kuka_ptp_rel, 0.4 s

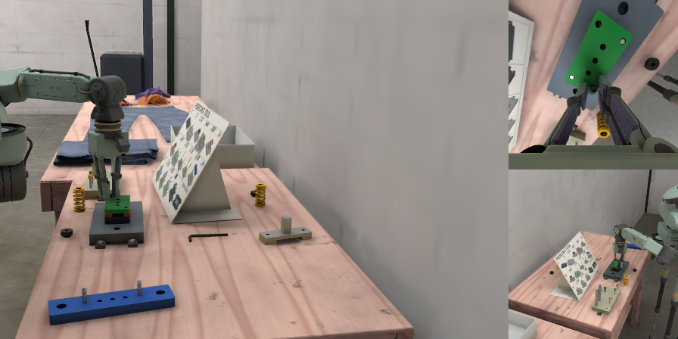R joints -86 111 62 139 -125 -91 -155, 491 37 83, 0 0 -100, -99 -11 0, 18. Torso joints 601. Base. Camera -3 -1259 497, 56 79 -25, 82 -58 4

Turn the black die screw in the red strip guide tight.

PTP_REL {A1 0.47, A2 -0.74, A3 -0.03, A4 -0.11, A5 0.37, A6 -0.57, A7 -0.61}
GRIP(6.3)
